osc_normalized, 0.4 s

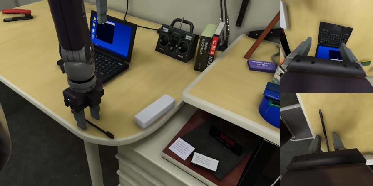R 371 36 12, 0 0 -100, 100 0 0, 41. L 544 180 234, 0 0 -100, 0 100 0, 94. Camera 84 -355 482, 63 46 -62, 61 -79 2

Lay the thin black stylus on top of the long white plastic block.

[-0.001, 0.003, 0.009, -0.003, 0.002, 0.002, 0.87, 0.000, 0.000, 0.000, 0.000, 0.000, 0.000, -1.00]
